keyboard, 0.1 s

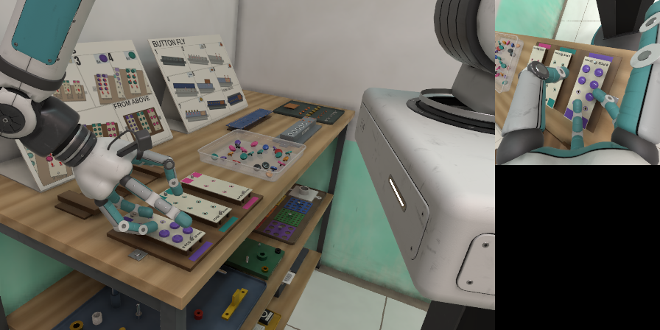R -121 321 528, 66 70 27, -65 72 -26, 56, tips 0 -35 147, 113 -37 129, 21 29 147, -22 30 147, -109 -35 133. Base. Camera 393, 3 41 91, 100 -8 0

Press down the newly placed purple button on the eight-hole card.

> d1 f2 w3 k2 j3 x2
